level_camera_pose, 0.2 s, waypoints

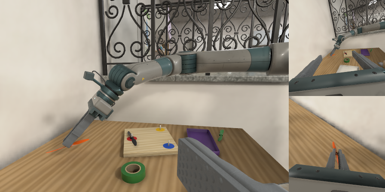R -235 222 453, -64 73 -24, -36 0 93, 12. L -42 50 62, -21 7 98, 98 5 21, 128. Camera 277, 0 18 98, 100 1 0
R441555363436573476464500593012 L490513266479507598598505521128

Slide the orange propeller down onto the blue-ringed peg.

R452547362434574483475500597000 L490512266479507598598505521128
